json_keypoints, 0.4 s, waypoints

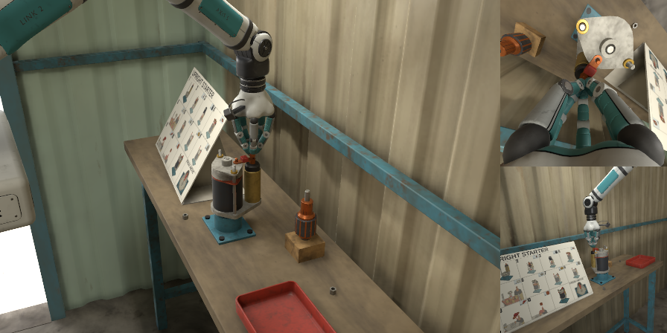R 692 199 218, 0 0 -100, 42 91 0, 1, tips 0 -7 148, 10 0 150, 6 7 149, -6 6 150, -7 -2 149. Camera 132 -825 757, 42 78 -45, 88 -47 0
{"arm": {"points": [691.4, 198.8, 337.8, 687.6, 189.8, 217.8, 696.3, 208.4, 217.9], "thumb": [0.0, -7.1, 147.6], "index": [9.9, 0.2, 150.3], "middle": [6.1, 6.9, 149.5], "ring": [-5.8, 6.2, 150.2], "little": [-6.5, -2.0, 148.7]}}

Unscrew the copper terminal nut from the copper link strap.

{"arm": {"points": [690.3, 199.0, 329.0, 694.2, 189.3, 209.0, 686.9, 207.9, 209.0], "thumb": [0.0, 0.3, 142.7], "index": [-5.5, 1.3, 143.4], "middle": [-0.2, -0.6, 141.6], "ring": [3.2, -3.7, 142.6], "little": [2.8, 0.8, 140.8]}}
